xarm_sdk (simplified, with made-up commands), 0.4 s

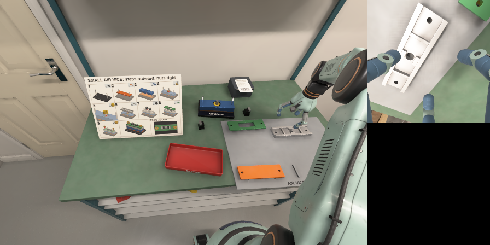R 498 -357 95, 0 0 -100, 100 -1 0, 85, tips 0 -50 147, 44 26 147, -44 25 146. Base. Head -5 52. Camera 43 203 700, 61 -5 -79, -9 -100 0
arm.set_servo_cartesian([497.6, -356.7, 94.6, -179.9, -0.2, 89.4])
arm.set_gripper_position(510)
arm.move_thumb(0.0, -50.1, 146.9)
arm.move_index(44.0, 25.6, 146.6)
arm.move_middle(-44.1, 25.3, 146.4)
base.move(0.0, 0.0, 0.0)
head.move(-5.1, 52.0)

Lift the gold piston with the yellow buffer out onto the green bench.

arm.set_servo_cartesian([539.1, -275.7, 126.4, -179.6, -0.1, 87.2])
arm.set_gripper_position(303)
arm.move_thumb(0.0, -32.4, 146.8)
arm.move_index(28.1, 16.2, 146.5)
arm.move_middle(-27.8, 15.8, 146.4)
base.move(0.0, -0.1, 0.0)
